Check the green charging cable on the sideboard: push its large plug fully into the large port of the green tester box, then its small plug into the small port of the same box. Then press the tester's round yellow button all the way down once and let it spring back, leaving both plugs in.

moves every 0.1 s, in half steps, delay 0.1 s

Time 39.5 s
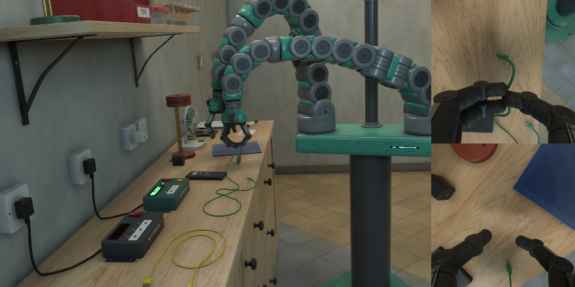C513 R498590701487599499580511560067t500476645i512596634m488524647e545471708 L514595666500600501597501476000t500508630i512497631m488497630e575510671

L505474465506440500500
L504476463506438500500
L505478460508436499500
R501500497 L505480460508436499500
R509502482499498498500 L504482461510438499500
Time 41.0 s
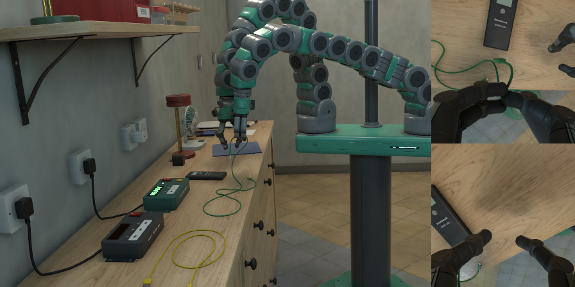C513 R509594668500599490568508573067t500476645i512596634m488524647e545475692 L517580636490598519508482598000t500508630i512497631m488497630e583507646

R500502418485476488500 L505498460513438494500e512508468
R493500418483474489500 L506500462514438491500e512502462
R489496419482470489500 L507500459516438490500e514506461
R486494420481468487500 L506500462516440492500e516504461
R477490419478468486500 L505500460516440492500e515506463
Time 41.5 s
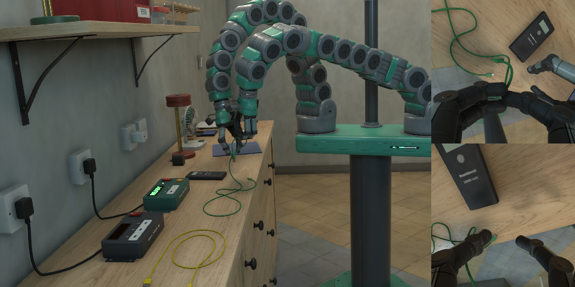C513 R509594646514597479549511586067t500476645i512596634m488524647e532480688 L518579625484596523452471583000t500508630i512497631m488497630e586509638

R476488422478466486500 L505502465516444492500
R470486424478464486500 L504502469515450493500
R467482427477462487500 L502502476511462494500e509504478
R466482431476462485500 L502502480507474496500e509496478
R469480439477464487500 L502500489504486499500
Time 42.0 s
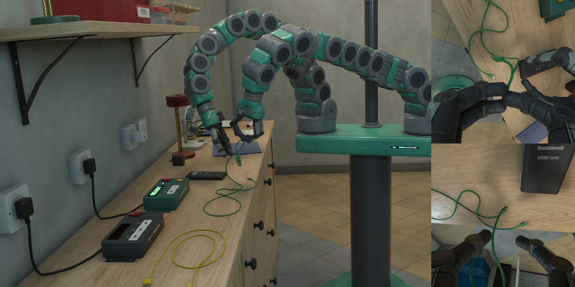C513 R502590625534589470521524595067t500476645i512596634m488524647e514491681 L519579617478594527418467548000t500508630i512497631m488497630e589511630

R472482448479468488500 L501500497502494499500
R478486461482476491500
R486488471487484494500 L500500500
R495496485492490496500
hold
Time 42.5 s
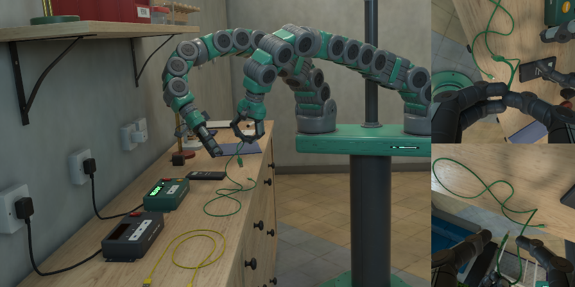C513 R496586613551580467500538592067t500476645i512596634m488524647e503503673 L520580615477593527415467541000t500508630i512497631m488497630e590510628

hold
hold
R510504505502500493500 L503498503500506500500
R520508508502500487500 L508496506499512503500
R527512512501500483500 L511494509497516503500
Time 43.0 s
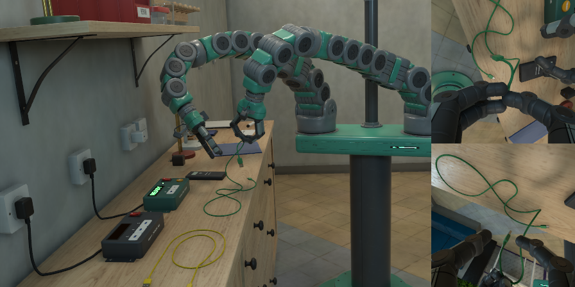C513 R496586612553578467499539592067t500476645i512596634m488524647e503505672 L520579616477593527416467543000t500508630i512497631m488497630e590510628

R532514514502500480500 L514492510497518505500
R535516516503500478500 L515490512497520505500
R532516514501500478500 L517492513497520503500
R525512511501502483500 L513496513497516503500
R515506508500502487500 L507498508499512503500
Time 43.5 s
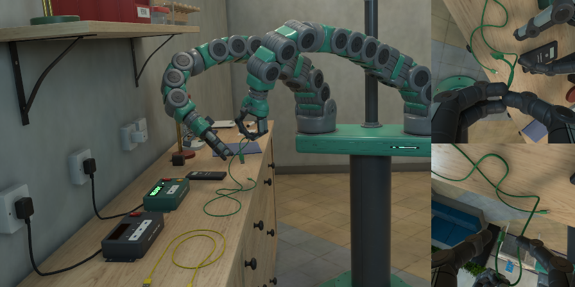C513 R505589616566568468506538592067t500476645i512596634m488524647e500510674 L524578618478593528425465557000t500508630i512497631m488497630e593504629

R508502504 L503498503
hold
hold
hold
hold
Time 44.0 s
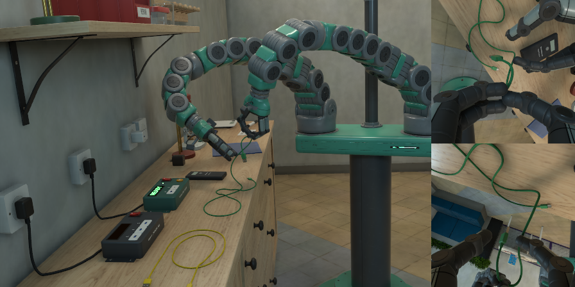C513 R507590617569564467509538592067t500476645i512596634m488524647e499512675 L525577620479593529429465561000t500508630i512497631m488497630e594503629

hold
R508500499499500503500
R518502498497500503500
R524502496497500505500
R526504495497500505500
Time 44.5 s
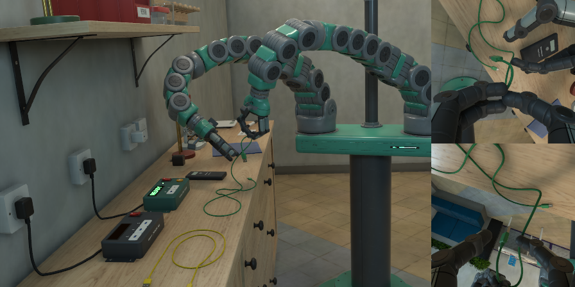C513 R509590616568565467508539592067t500476645i512596634m488524647e500511676 L525577620479593529429465561000t500508630i512497631m488497630e594503629

R523502494497500503500
R522500497
R516502499
R510502499
hold
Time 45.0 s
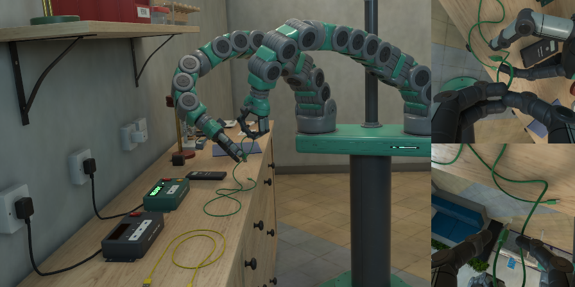C513 R515591615567566466507540591067t500476645i512596634m488524647e503508677 L525577620479593529429465561000t500508630i512497631m488497630e594503629

R502500499
hold
hold
Rt500509500m500490500
Rt500518498m500482497
Rm500481496
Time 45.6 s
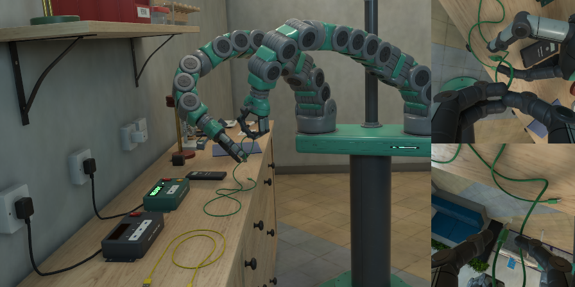C513 R516591615567566466507540591061t500480645i512596634m488520647e504508677 L525577620479593529429465561000t500508630i512497631m488497630e594503629

Rm500486496
Rt500505499m500491497
Rt500508499m500486496
Rt500511497m500482493
Rt500514495m500481492
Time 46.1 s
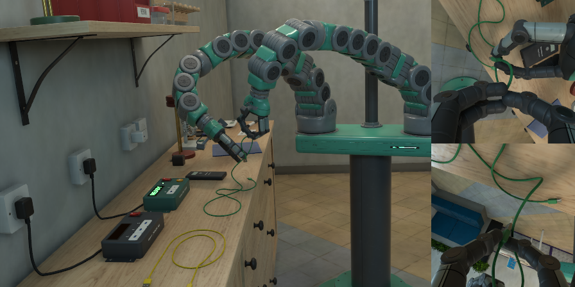C513 R516591615567566466507540591044t500491646i512596634m488508645e504508677 L525577620479593529429465561000t500508630i512497631m488497630e594503629

Rt500516492m500479489
Rt500518490m500477487
Rt500519487
hold
hold
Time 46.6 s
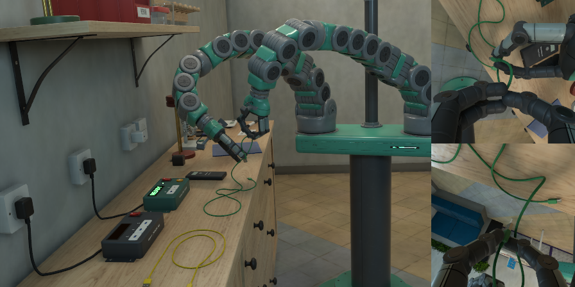C513 R516591615567566466507540591041t500493645i512596634m488508646e504508677 L525577620479593529429465561000t500508630i512497631m488497630e594503629

Rt500502499m500491495 Lt500500499i500498499m500497500
Rt500503499m500487492 Lt500507500i500490500m500490501
Rt500504499m500485491 Lt500512500i500485500m500485500
Rt500508497m500482489 Lt500512500i500486500m500487500
Rt500512494m500480487 Lt500507500
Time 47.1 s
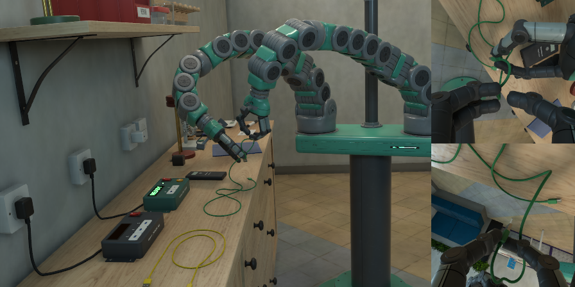C513 R516591615567566466507540591044t500490646i512596634m488506644e504508677 L525577620479593529429465561011t500515630i512487631m488487631e594503629

Rt500516492m500478486 Li500496500m500496500
hold
hold
Rt500506497m500494498
Rt500509496m500491497
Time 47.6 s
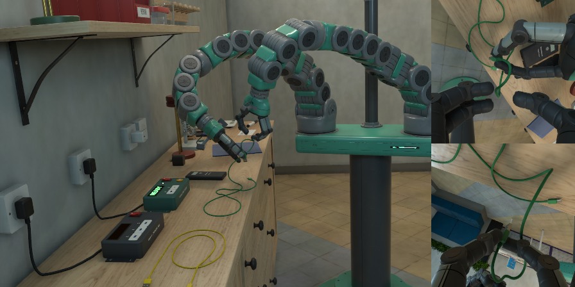C513 R516591615567566466507540591043t500491645i512596634m488506644e504508677 L525577620479593529429465561022t500520630i512481630m488481630e594503629

Rt500513494m500488496
Rt500516492m500483493
Rt500518490m500480491 L500496500
Rt500519489m500478489 L501494497
L503490497
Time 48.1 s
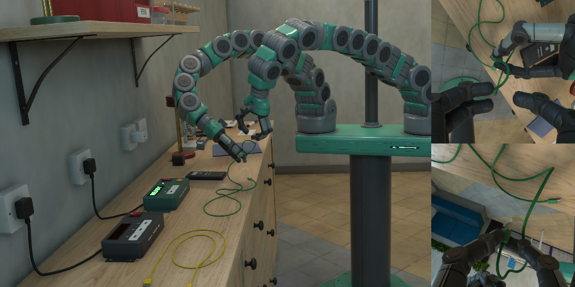C513 R516591615567566466507540591041t500494644i512596634m488508646e504508677 L525577620479593529429465561022t500520630i512481630m488481631e594503629

R497500499 L505488496
R487500492501508504500t500501500m500492496 L509484495
R473500484504516507500m500487492 L514482491
R460500476507524508500m500484490 L520478491
R450500471508530510500t500505497m500481488 L526476489
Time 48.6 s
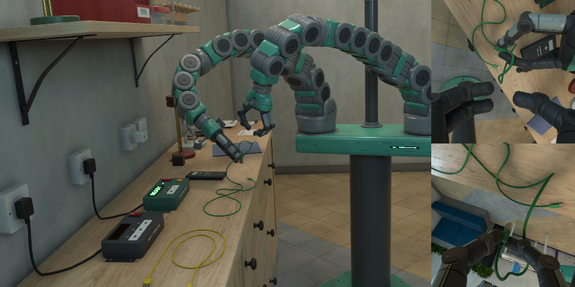C513 R511591613562568462513539591044t500491646i512596634m488507645e504507677 L527573618479593529429465561022t500520630i512481630m488481631e596501629

R445500468506534513500t500509495m500479487 L528476488
R447500467506534511500t500514493m500478487 L527478487498500501500
R445502468506536511500 L520480485
R445502468505536509500 L511480483497498503500
R445500468503536509500 L504484486
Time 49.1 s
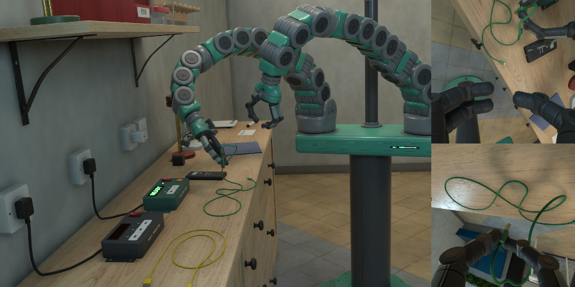C513 R497591604543576451537535586043t500490645i512596634m488505643e505505676 L533567614478593528429465561022t500520630i512481630m488481631e602494627

R447500467503536508500t500508497m500495499 L501490489497498503500
R444502466503536508500t500512496m500493499 L499496492
R445502468501536508500t500516493m500490497 L499498496
R445502468498538507500t500519491m500485494
R447502467497538505500t500520488m500479490
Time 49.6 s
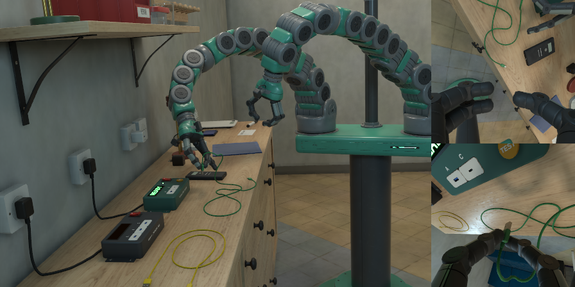C513 R481592595521579442560537571042t500494645i512596634m488509646e506504673 L533565612476593526429465561022t500520630i512481630m488481631e604492627

R444502466497536505500t500519487m500476487
R447502467497536505500
R447502469497536505500
R450504471496534506500t500497501
R457510474495528504500t500495502
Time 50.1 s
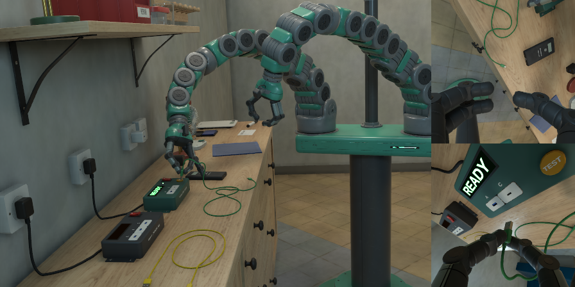C513 R466592586499578438578540548040t500496643i512596634m488510647e508506668 L533565612476593526429465561022t500520630i512481630m488481631e604492627

R468516479497522503500t500495502
R481518487497514503500t500504499m500484490
R492520494498508501500t500514496m500489493
R497516499t500518494
R499512498
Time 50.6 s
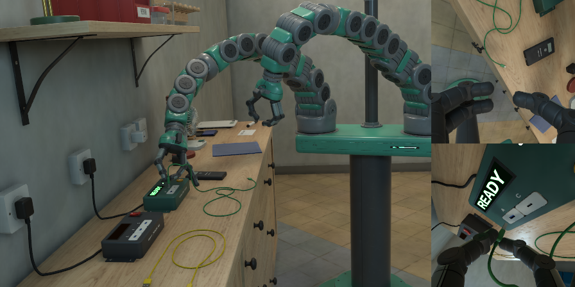C513 R460596583489576437583542536046t500486647i512596634m488502643e508510664 L533565612475593526429464561022t500520630i512481630m488481631e604492627

hold
hold
Rm500488493
Rm500489494
R500502500500502500500m500490494
R501502502502508499500
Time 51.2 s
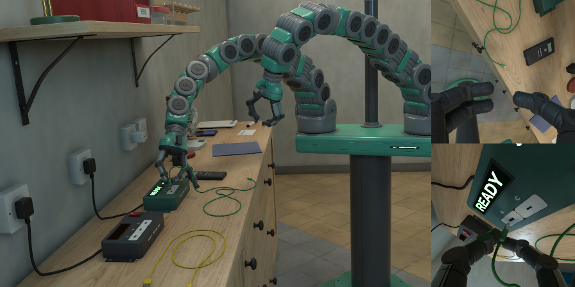C513 R460597582488576437583542535044t500490647i512596634m488505644e508511664 L533565612475593526429464561022t500520630i512481630m488481631e604492627

R503502503504512501500m500490494
R505500503506514500500t500511495
R503500503504516499500
R501500502502510499500
R501500502
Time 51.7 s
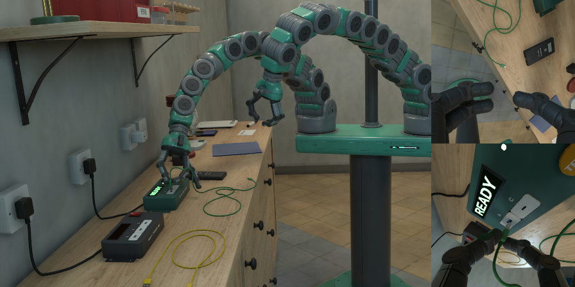C513 R461598583482578441587541527043t500491646i512596634m488506643e511509662 L533565612476593526429465561022t500520630i512481630m488481631e604493627

hold
hold
R500504500497504499500
R499506503496506495500
R499504503497504497500
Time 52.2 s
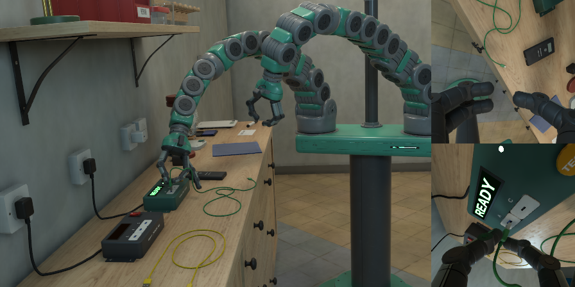C513 R460598583481578440588540525043t500491646i512596634m488506643e511509662 L533565612475593526429464561022t500520630i512481630m488481631e604492627

hold
hold
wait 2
R500500500498500501500
hold
hold
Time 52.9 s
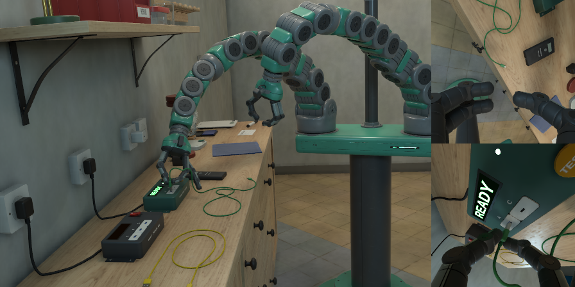C513 R460599584481577439589540523043t500491646i512596634m488506643e511509663 L533565612475593526429464561022t500520630i512481630m488481631e604492627

hold
hold
R498500501
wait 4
R500502500
hold
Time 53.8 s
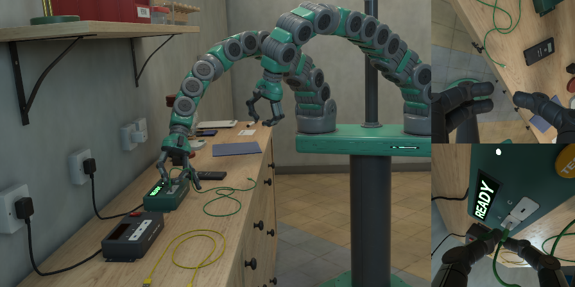C513 R460599584481577439589540523043t500491646i512596634m488506643e511509663 L533565612475593526429464561022t500520630i512481630m488481631e604492627

R500504500
hold
R500504500
hold
hold
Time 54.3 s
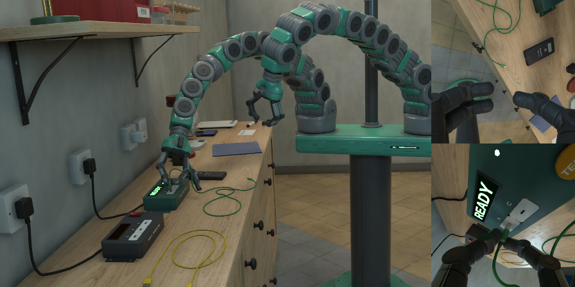C513 R460599584481577439589540523043t500491646i512596634m488506643e511510663 L533565612475593526429464561022t500520630i512481630m488481631e604492627

hold
hold
R500498500
R500494500
hold
hold
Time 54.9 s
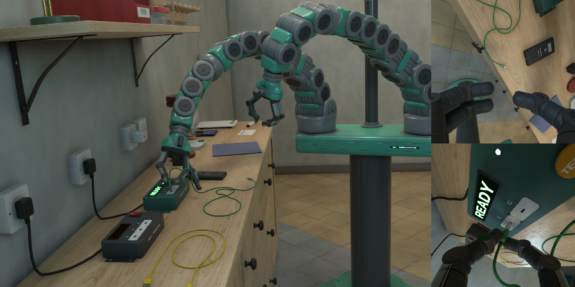C513 R460599584481577439589540523043t500491646i512596634m488507643e511510663 L533565612475593526429464561022t500520630i512481630m488481631e604492627

hold
R500500500499500498500
R500500500498500494500
hold
hold
hold
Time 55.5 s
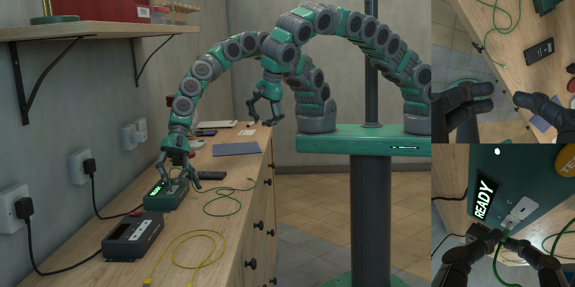C513 R460599584483577439590538523043t500491646i512596634m488507643e510510663 L533565612475593526429464561022t500520630i512481630m488481631e604492627

hold
R500502500
hold
R500504500
hold
R501504502
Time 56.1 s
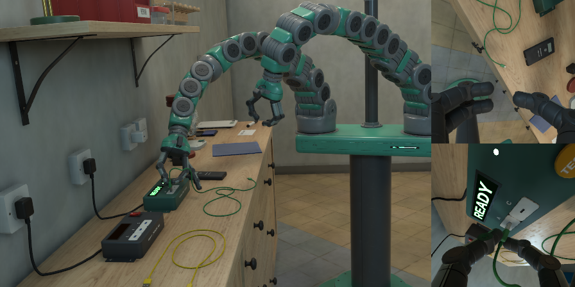C513 R460599584483577439590538523043t500491646i512596634m488507643e510510663 L533565612475593526429464561022t500520630i512481630m488481631e604492627

hold
hold
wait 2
R500502500
R500504500
R502504499
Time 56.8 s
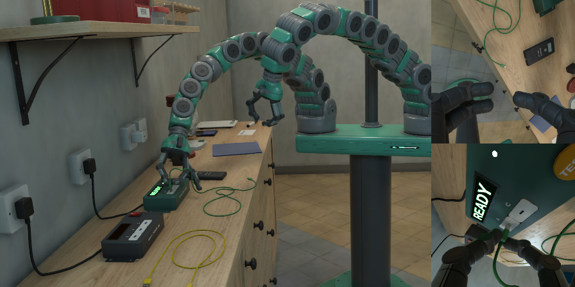C513 R460600584483577438590538523043t500491646i512596634m488507643e510511663 L533565612475593526429464561022t500520630i512481630m488481631e604492627

R502506499
R500506500
R500506500
hold
hold
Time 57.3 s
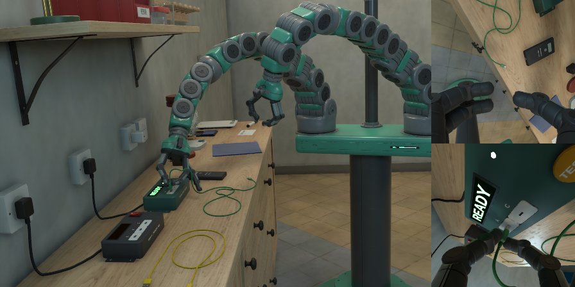C513 R460600584483577438590538523043t500491646i512596634m488506643e510511663 L533565612475593526429464561022t500520630i512481630m488481631e604492627

R500502500
R500500500
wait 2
Rt500486502m500513501
Rt500479502m500516501
Rt500475501m500516501
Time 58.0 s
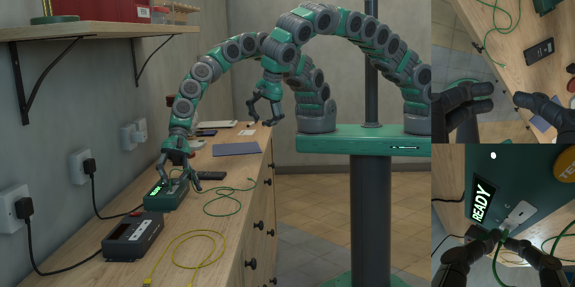C513 R460600584483577438590538523050t500486647i512596634m488510643e510511663 L533565612476593526429464561022t500520630i512481630m488481631e604492627

Rt500493500m500507502
Rt500508499m500498502
Rt500515498m500494502
Rt500512498m500494501
hold
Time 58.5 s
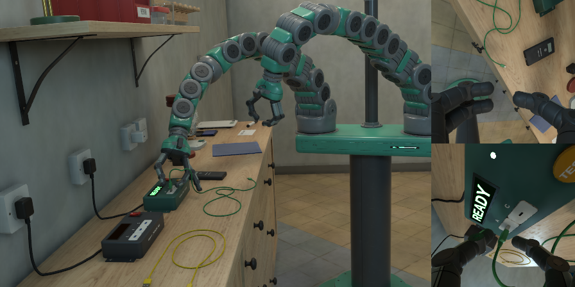C513 R460600584483577439590538523059t500481647i512596634m488518646e510511663 L533565612475593526429464561022t500520630i512481630m488481631e604492627

Rt500503499
hold
hold
R499492496
R498484494
R499488496
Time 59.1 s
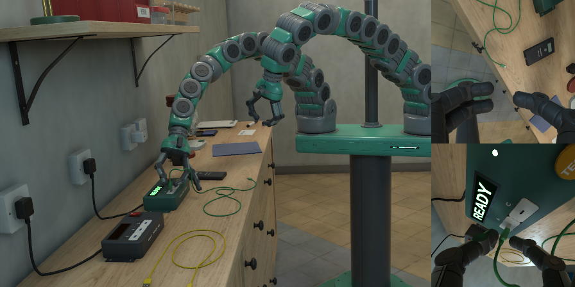C513 R460599583483577439589538523053t500485645i512596634m488515646e510511663 L533565612475593526429464561022t500520630i512481630m488481631e604492627

R497496499
hold
hold
Rt500511497m500491499
Rm500484494
Rt500509498
